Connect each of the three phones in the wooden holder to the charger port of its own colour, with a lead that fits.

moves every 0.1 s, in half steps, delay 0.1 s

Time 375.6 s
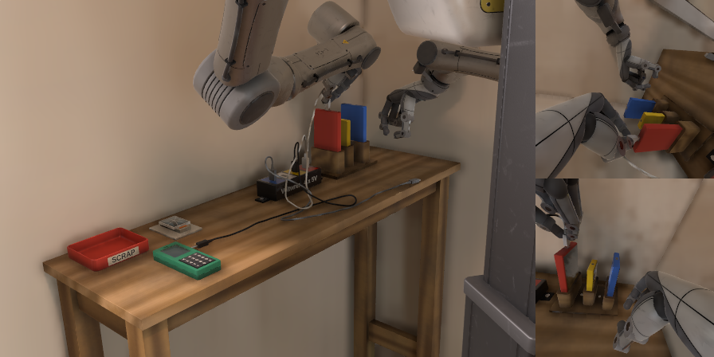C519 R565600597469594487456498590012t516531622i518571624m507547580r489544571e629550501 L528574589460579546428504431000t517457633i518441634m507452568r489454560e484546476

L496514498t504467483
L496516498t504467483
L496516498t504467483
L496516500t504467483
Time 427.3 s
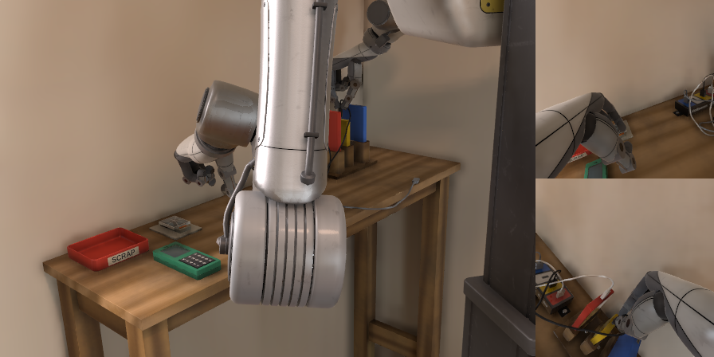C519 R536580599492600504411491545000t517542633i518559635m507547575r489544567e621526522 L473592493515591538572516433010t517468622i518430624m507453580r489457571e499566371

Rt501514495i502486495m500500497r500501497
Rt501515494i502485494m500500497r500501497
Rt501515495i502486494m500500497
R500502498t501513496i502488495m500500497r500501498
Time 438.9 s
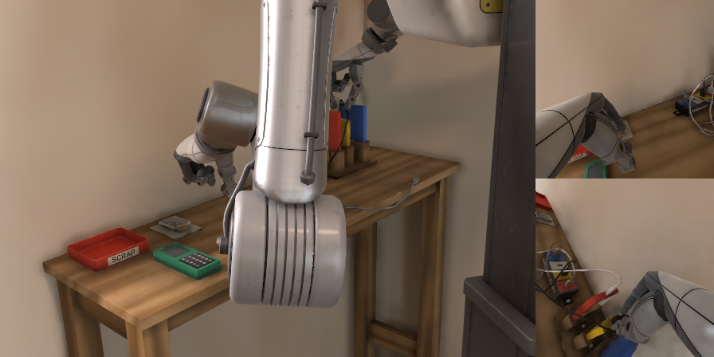C519 R535580599494599514403491523003t516536634i517564635m507547580r489543571e621523524 L473592493515591538572516433010t517468622i518430624m507453580r489457571e500566371

hold
Rt500501500i500499500
hold
Ri500498500
Rt500504500i500495500
hold
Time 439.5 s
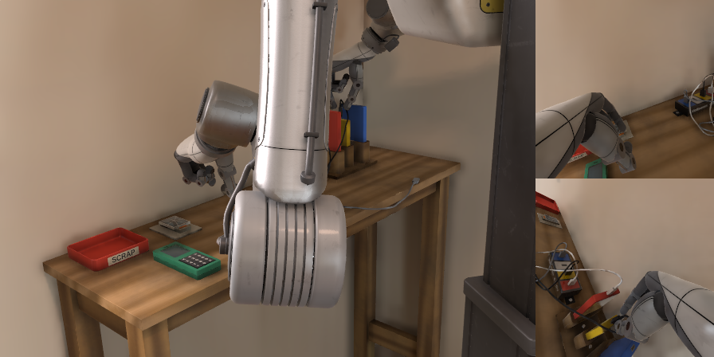C519 R535580599494599513402492520004t516536634i517565636m507547580r489544572e620522525 L473592493515591538572516433010t517468622i518430624m507453580r489457571e500565371

Rt500504500
Rt500504499i501495499r500500499
Rt501510497i502489496m500500497r500500497
Rt501516494i503483493
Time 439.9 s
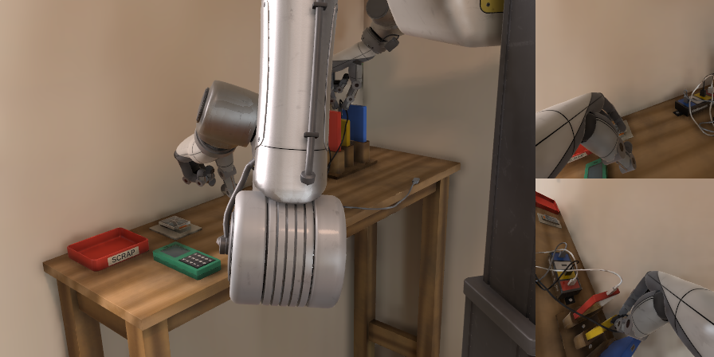C519 R535580599494599513402492520000t517539634i517560636m507547580r489544571e620522525 L473592493515591538572516433010t517468622i518430624m507453580r489457571e499565371

R502502496t501515495i502485494m500500496r500500497
R502506496t501514495m500500497r500500497
Rt500508498i501492498m500500497r500500497
R502506498t500506498i501494498m500500497r500500497
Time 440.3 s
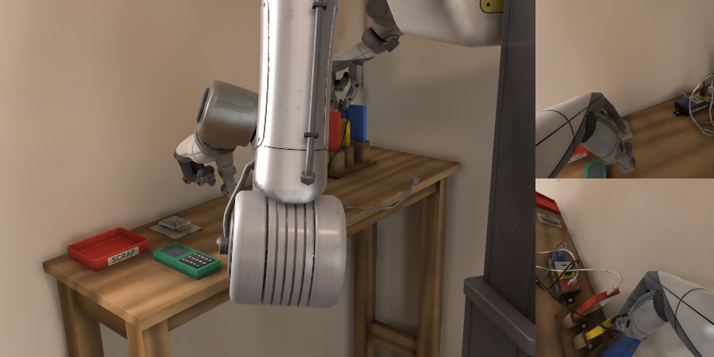C519 R535580599494599514402491520000t517540634i518559635m507548575r489544567e620522524 L473592493515591538572516433010t517468622i518430624m507453580r489457571e499565371

Rt500506498r500501498
Rt500507498i501493497
Rt500509497i501492497
R502506496t501510497i502491497
Rt501511497i502490497m500500501r500500501
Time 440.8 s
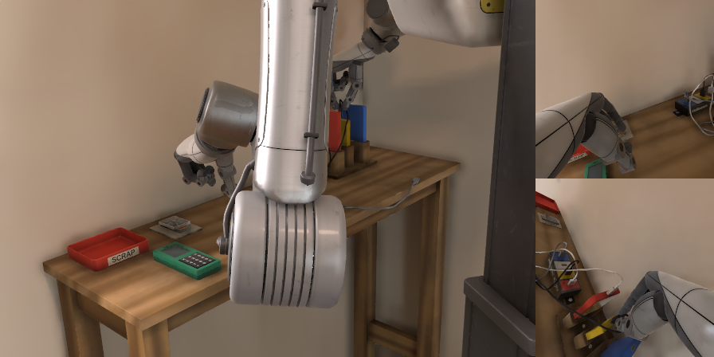C519 R535580599494599514402491520000t517540634i518559635m507548573r489545565e620522524 L473592493515591538572516433010t517468622i518430624m507453580r489457571e499566371

R502508498t501512496i502488496
Rt501512496i502486495
Rt501513496i502485494
R504508496t501514495i503484493
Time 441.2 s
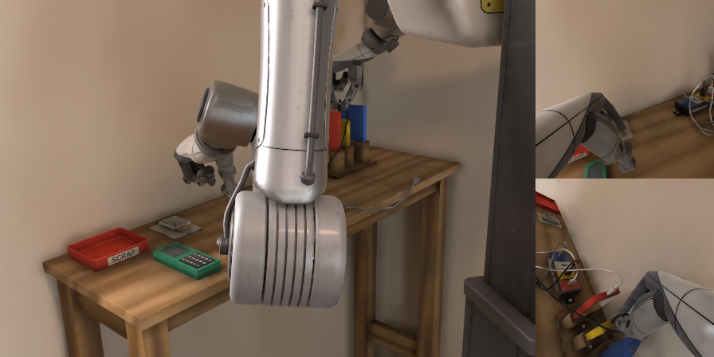C519 R535580599494599514402491520000t517541634i518560636m507548574r489545566e620522524 L473592493515591538572516433010t517468622i518430624m507453580r489457571e499566371

R504510496t501515495i503483493r500500499
Rt501517494i503483493m500500499
Rt501518493i503482492
Rt502519493i504481492
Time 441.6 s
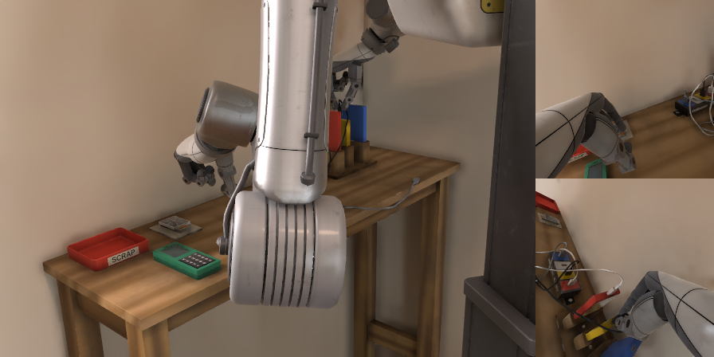C519 R535580599494599514402491520000t517541634i518559635m507548573r489545565e620522524 L473592493515591538572516433010t517468622i518430624m507453580r489457571e499566371

R504512498t502520492i504480491m500500499r500501499
Rt502520492i503478490
Rt502521492i498477489m500500499
R506512496t502522491m500500499r500500499
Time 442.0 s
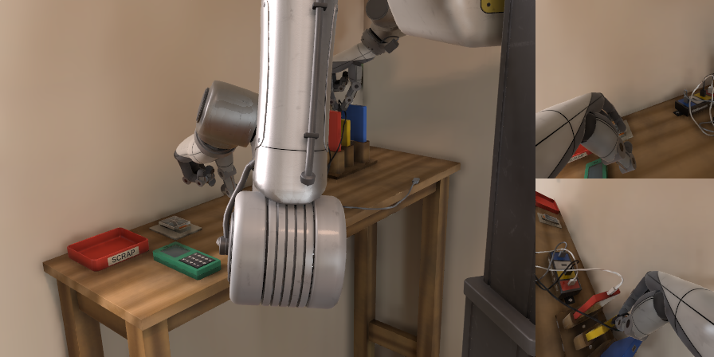C519 R535581599494599514402491520000t517541634i517559635m507548572r489545564e620522524 L473592493515591538572516433010t517468622i518430624m507453580r489457571e499566371

Rt503524490i505476489
Rt503525490i504474488m500500499
Rt503525489i504473487m500500499r500500499
Rt503526488i505472486
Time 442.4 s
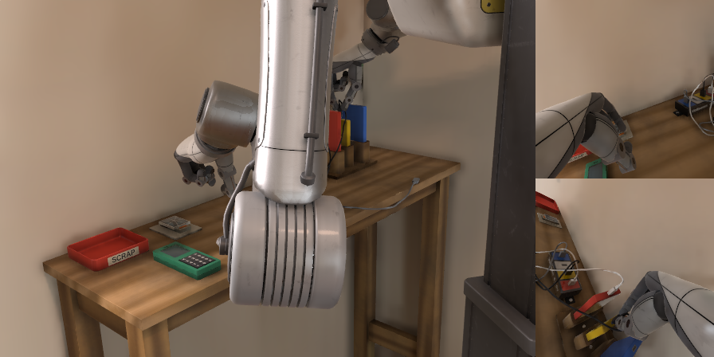C519 R535581599494599514402491520000t517541634i517559635m507548571r489545563e620523524 L473592493515591538572516433010t517468622i518430624m507453580r489457571e499566371

Rt504527488i506471486m500500499
Rt504528487i506470484r500501499
Rt504528487i506469484m500501498
R508514498t503529487
R510516496t503526488i505472486m500500499
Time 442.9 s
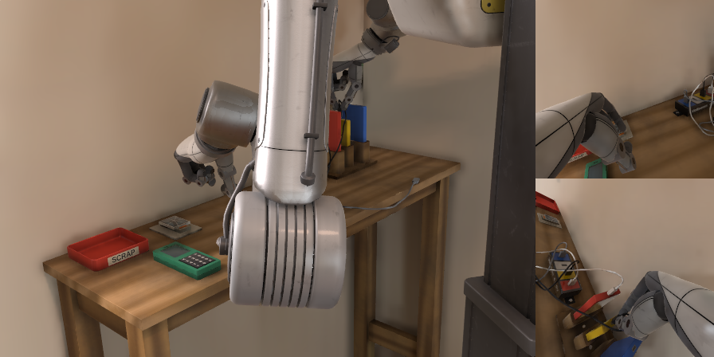C519 R535580599494599514402491520000t517542633i518559635m507548569r489546562e620523524 L473592493515591538572516433010t517468622i518430624m507453580r489457571e499566371

R510520496t502521491i504477489m500499501
R510526496t501517494i503482493r500499501
R508530496t501512496i502485494m500500502r500499502
R508530498t501514496i502483494m500500503
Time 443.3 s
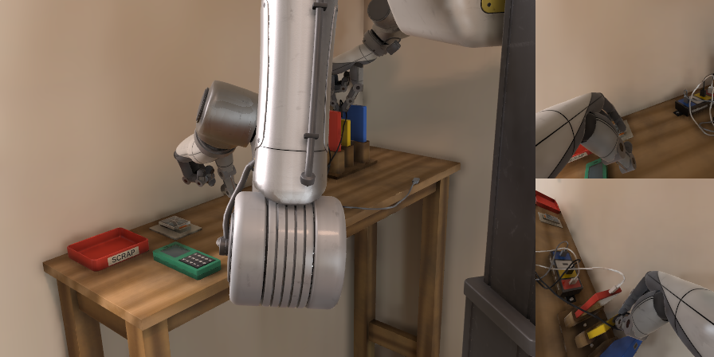C519 R536582599494599514402491520000t517542633i517561636m507548570r489546562e620523524 L473592493515591538572516433010t517468622i518430624m507453580r489457571e499566371

R504520498t501515495i503482493r500499502
R506522496t502516494i503481492
R506520498t502517493i504479491
R506522498t502518493i504478491
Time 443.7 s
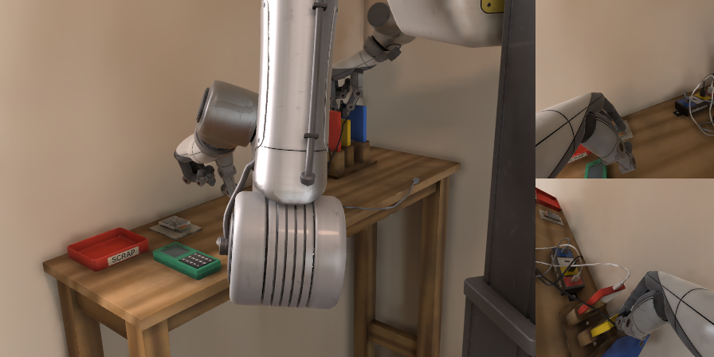C519 R536585599494599514402491520000t517542633i518561636m507548573r489545564e620524523 L473592493515591538572516433010t517468622i518430624m507453580r489457571e499566371

Rt502518493i500476490
Rt501518493m500500499
Rt501519492i499474488r500501499
Rt502520492i503472487
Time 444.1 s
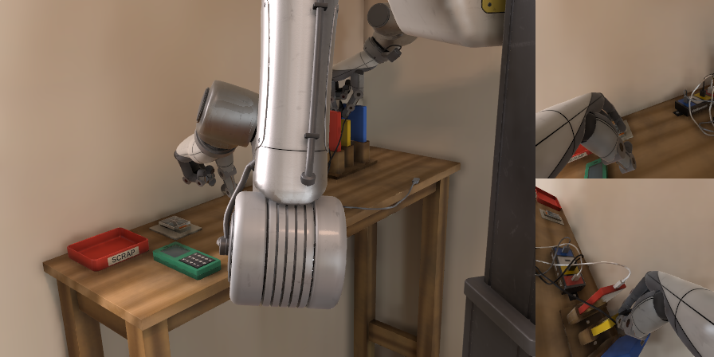C519 R536585599494599514402491520000t518544633i519563637m507548572r489545564e619524523 L473592493515591538572516433010t517468622i518430624m507453580r489457571e499566371

Rt502520492
R502512498t501513495i503479491m500500502r500499502
R502506498t499500500i500494497m499499505r500498505e502496502
R500498498t498491502i498504499m499500507r500499506
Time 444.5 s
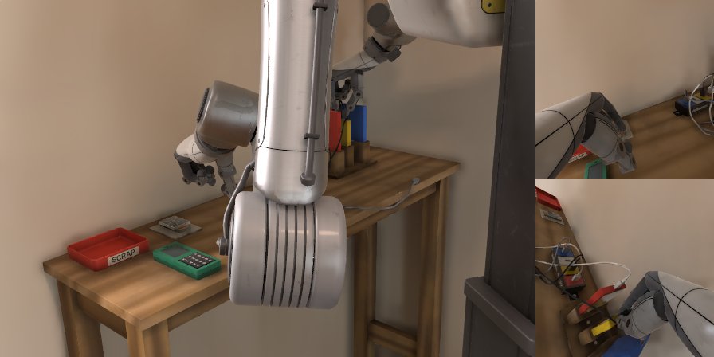C519 R536585599494599514402491520000t518544633i520563637m507548573r489545565e619524523 L473592493515591538572516433010t517468622i518430624m507453580r489457571e499566372

R500492500t498489502i498506499m500500506r500499506
R498484500t498489501i498506499m500500503
R498476498t499491501i499504500m500500503
R498474496t499495500i499501500m500500501
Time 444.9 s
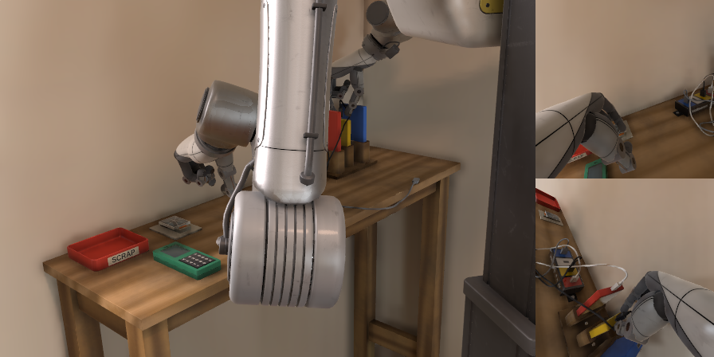C519 R535583599494599513402492520008t516533634i517568635m507547580r489543571e620523524 L473592493515591538572516433010t517468622i518430624m507453580r489457571e499566371

R500480496t500501500
R500488498i500499500
hold
hold
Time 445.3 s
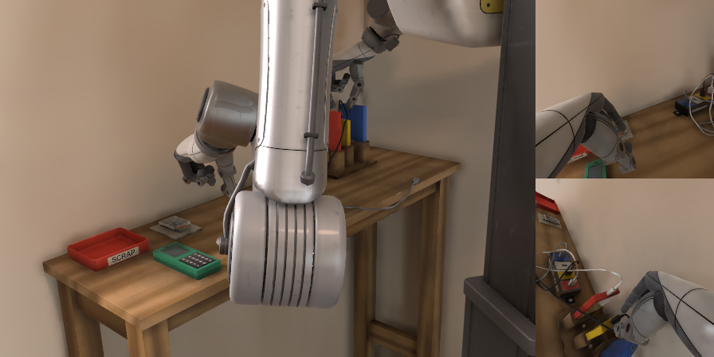C519 R535580599494599513402492520009t516532634i517568635m507547581r489543572e621522525 L473592493515591538572516433010t517468622i518430624m507453580r489457571e499566371

Rt500501500
Rt500502500i500499500
Rt500501500
R502498496t501509498i501492498m500500498r500500498
Rt500501500i500499500m500500499r500500499
Rt500503500i500497500
Rt500501501i500499501m500500501r500500501
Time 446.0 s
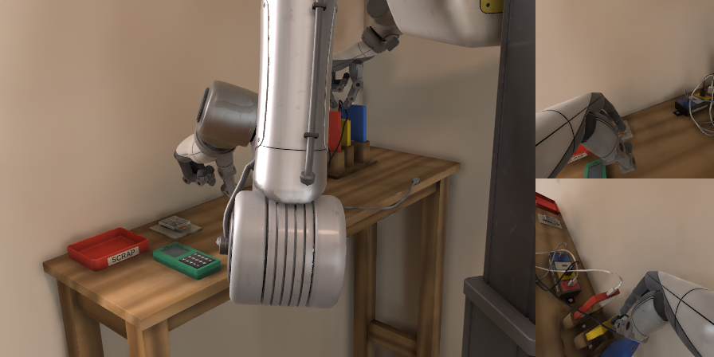C519 R535580599494599513402492520001t517538633i517563634m507547579r489543570e621522525 L473592493515591538572516433010t517468622i518430624m507453580r489457571e499566371

hold
Rt500504500i500496500
Rt501505500i501496500
Ri501496500
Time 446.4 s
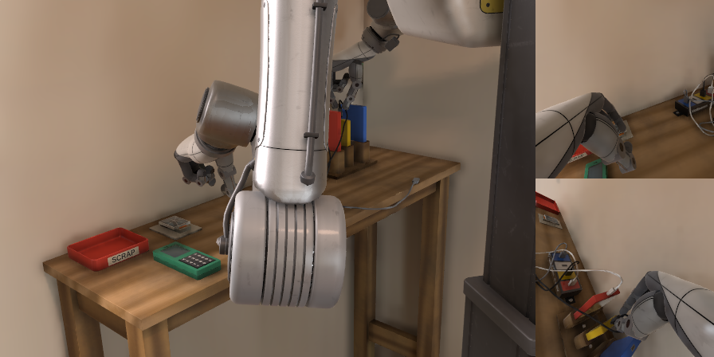C519 R535580599494599513402492520000t517539634i517562635m507547580r489543571e621522525 L473592493515591538572516433010t517468622i518430624m507453580r489457571e499566371

Rt500503499i500497499
Rt502517493i503483493m500500498r500500498
Rt504532485i506469484m500500496r500500497
Rt505537481i508464480r500500497
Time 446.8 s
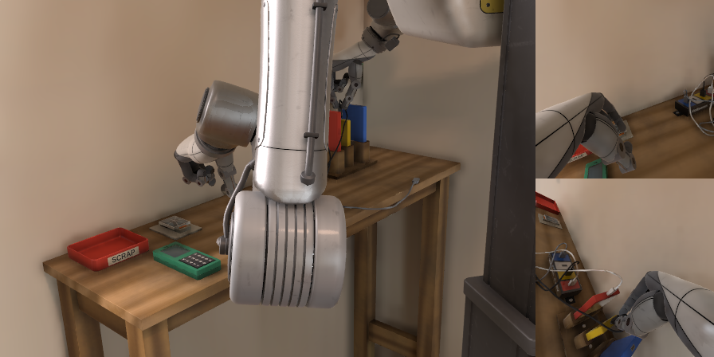C519 R535580599494599513402492520000t517542634i518559635m507547580r489543571e621522525 L473592493515591538572516433010t517468622i518430624m507453580r489457571e499566371

Rt505535482i507465480m500500497r500500497
Rt504535481m500500497r500500497
R500504496t503527486i506473484m500500497r500500497
Rt504530483i507469481m500500497r500500497
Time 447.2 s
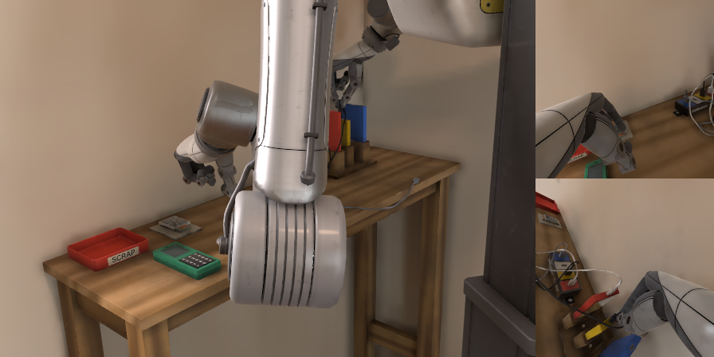C519 R535579599494599514402492520000t518548632i518555634m507547575r489543566e621522525 L473592493515591538572516433010t517468622i518430624m507453580r489457571e499566371

Rt504530483m500500497r500501497
Rt504530483m500500497r500501497
Rt504530483m500500497r500501497
Rt504530484i507468481
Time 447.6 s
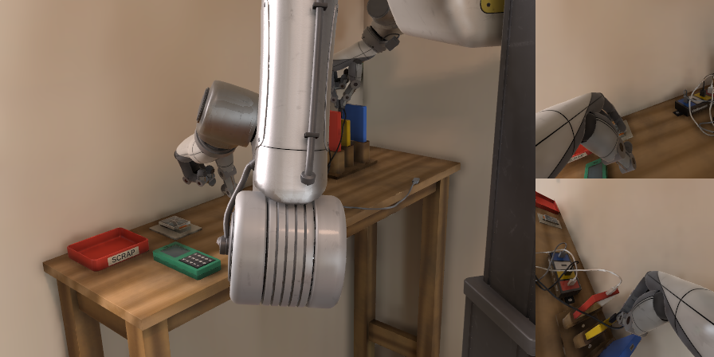C519 R535579599494599514402491520000t518548632i518557635m507548571r489544563e621522525 L473592493515591538572516433010t517468622i518430624m507453580r489457571e499566371

R500502494t502521490i505477488m500500501r500500501
Rt499501498i501496497m500498504r500499506
Rt498488501i499509500m500499508
Rt497485502i498510501m500500505r500499506
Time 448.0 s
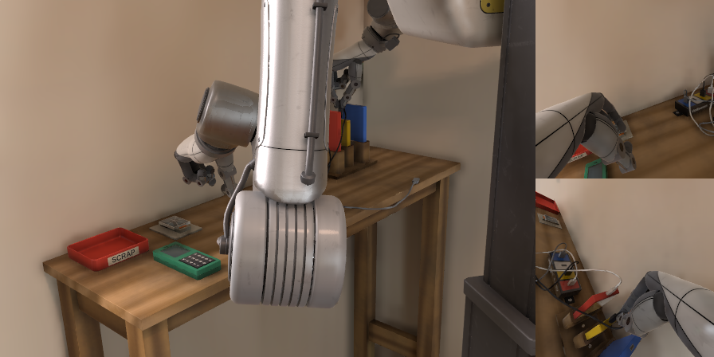C519 R535579599494599514402491520000t518546632i518558634m507546573r489544565e621522525 L473592493515591538572516433010t517468622i518430624m507453580r489457571e499566371

Rt497484503m500500503r500500505
R502500496t498488502i499505501m500500502
Rt500498500m500500502
Rt500502500m499500502
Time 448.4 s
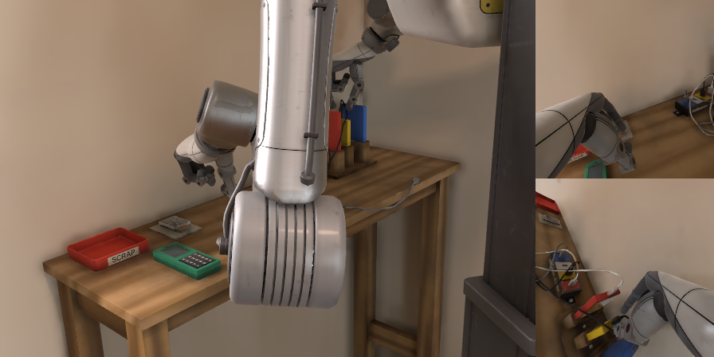C519 R535580599494599513402492520010t515530635i516567635m507546578r489543571e621522525 L473592493515591538572516433010t517468622i518430624m507453580r489457571e499566371

Rm499501502
Rt500502500
R502496496t500504500i500497500m500500501
R502496494t501505499i501495499m500500499
R502496494t500502500i500499500m501500500
Rt500503500i500497500m501500500
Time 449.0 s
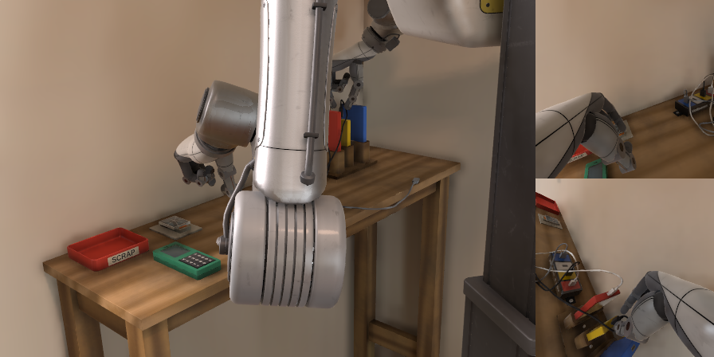C519 R535580599494599513402492520005t516535634i517565635m507547580r489544571e622522525 L473592493515591538572516433010t517468622i518430624m507453580r489457571e499566371

Rt500504500i500497500m500500501
Ri501495500
Rt501506498i501495498m499500499
Rt500501500i500500501m499500500
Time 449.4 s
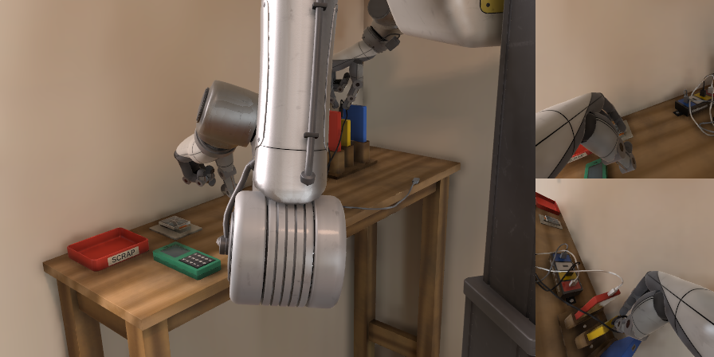C519 R535580598494599513402492520000t517539634i517562635m507547580r489544571e622522525 L473592493515591538572516433010t517468622i518430624m507453580r489457571e499566371

Rt500502499i500498499
Rt500508497i501491497m500500498r500500498
Rt501515495i502484494m501500496r500500497
Rt502516494i503484493r500500497
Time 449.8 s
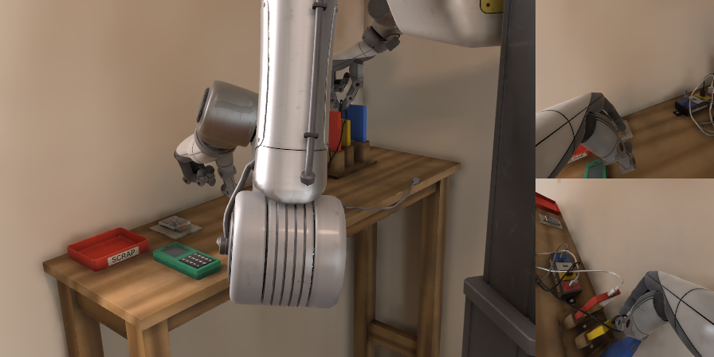C519 R535580598494599513402492520000t517542633i518559635m506547579r489544570e622522525 L473592493515591538572516433010t517468622i518430624m507453580r489457571e499566371

Rt501516495i503485494m500500497r500500497
Rt501516495m500500497r500500497
Rt501516494m500500497r500500497
Rt501516494m500500497r500500497
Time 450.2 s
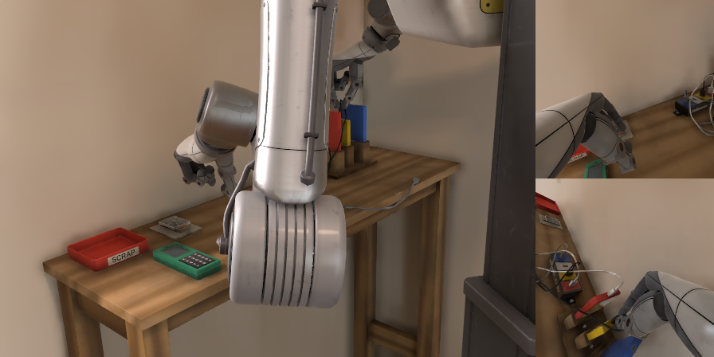C519 R535579598494599513402492520000t517543634i519558635m507547575r489544566e622522525 L473592493515591538572516433010t517468622i518430624m507453580r489457571e499566371

Rt501514495i501486495m500500497r500501497
Rt501512496i501487495m500500497r500501497
Rt501511496i501488495m500500497r500501497
Rt500508497i501491497m500500497r500501498
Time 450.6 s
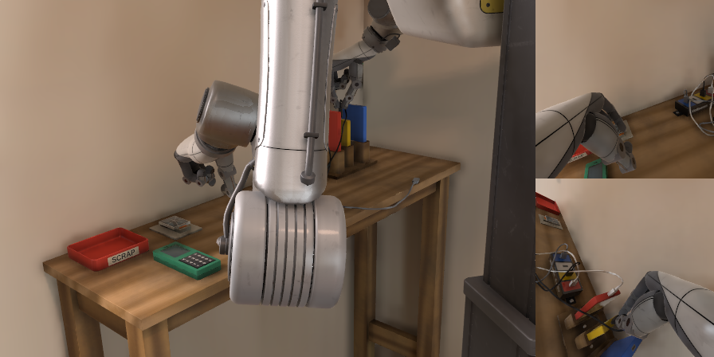C519 R535579598494599513402492520000t517543634i518559635m507547571r489545562e622522525 L473592493515591538572516433010t517468622i518430624m507453580r489457571e499566371

R502502498t500506498i501494498m500501497
R504504496t500505498i501495498m500501499r500501500
R506506496t500505499
R506508498t500504499m500500502r500500501
R504508498t500508498i501491498
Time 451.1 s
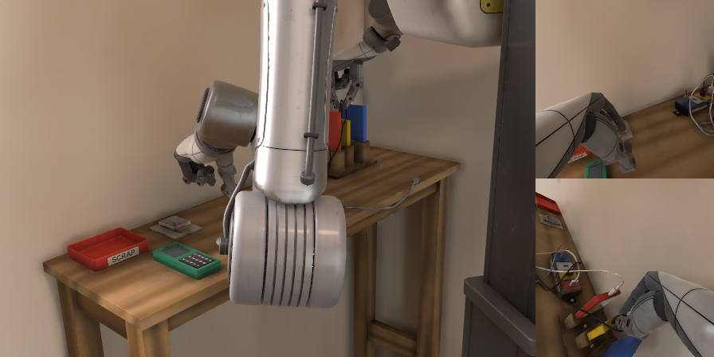C519 R536580598494599514402491520000t517542634i518559635m507548569r489546561e622522525 L473592493515591538572516433010t517468622i518430624m507453580r489457571e499566371

R502508498500500500500t501512496i502487496m500499500
Rt501512496m500500499r500501499
Rt501509497i502490496m500500498
Rt500507498i501493497
Rt500505499i501495498m500501500
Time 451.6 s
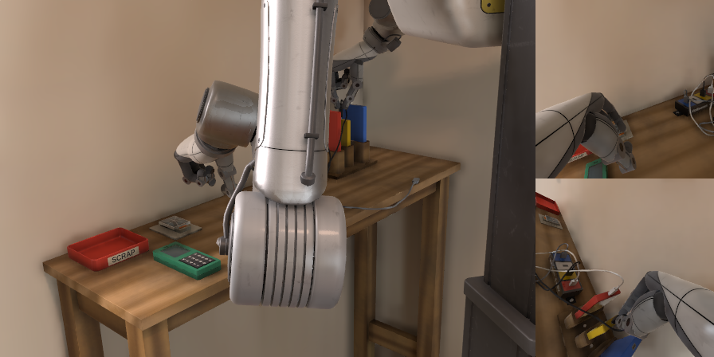C519 R536580599494599514402491520000t517542634i518559635m507548568r489547561e622522525 L473592493515591538572516433010t517468622i518430624m507453580r489457571e499566371

Rt501511497i502489496m500500502r500499502
R504510496t502520492i504479491
Rt503528487i505472486m500499501r500499501
Rt503527487m500500499r500500499
Rt503527487m500500498r500501498
Rt503526488i505472486
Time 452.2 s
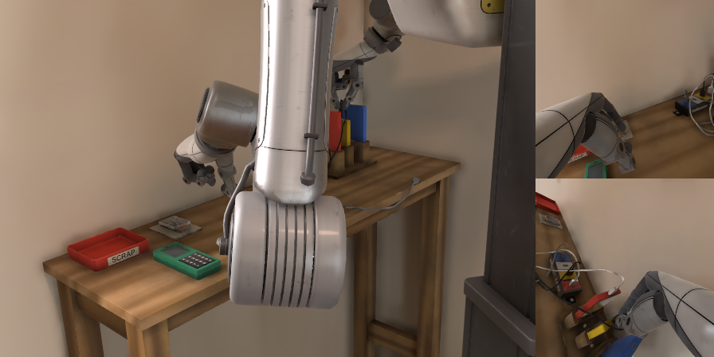C519 R536580598494599514402491520000t518544633i518559635m507548570r489545562e622522524 L473592493515591538572516433010t517468622i518430624m507453580r489457571e499566371

Rt503526488
Rt503526488
R502512498t503526488
Rt503526488
R504512496t503526488
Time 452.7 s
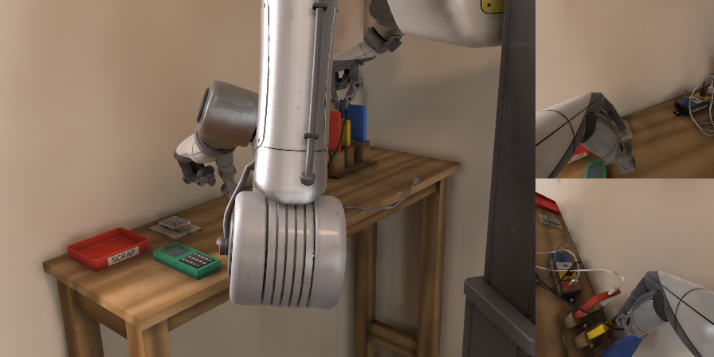C519 R536580599493599514402491520000t518544633i518559635m507548568r489547561e622522524 L473592493515591538572516433010t517468622i518430624m507453580r489457571e499566371

Rt503526488
R504514498t503526488
Rt503526488
Rt503526488
Rt503526488
Rt503526488
Rt503526488
Rt503526488
Rt503526488
Rt503526488
R504518496t503530485i506468483
R506520496t504531484i507468482
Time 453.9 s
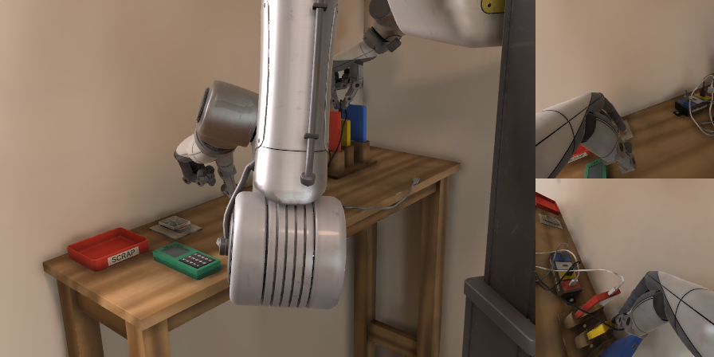C519 R536580599493599514402491520000t518544633i518559635m507548568r489547561e622522524 L473592493515591538572516433010t517468622i518430624m507453580r489457571e499566371

R506524496t504531484i507467482
R506528496t504531484
R508532496t504530484i507467482
R508536496t504530485
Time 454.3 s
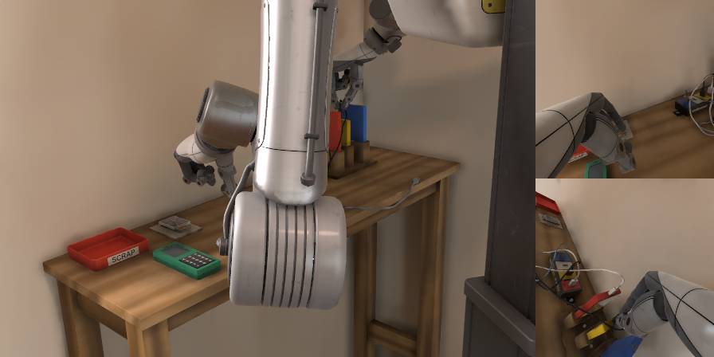C519 R536580598493599515402490520000t518545633i518559635m507548568r489547561e622523524 L473592493515591538572516433010t517468622i518430624m507453580r489457571e499566372

R508536496498500498500t504530485
R506532496t504530485
Rt504530485
Rt504530485
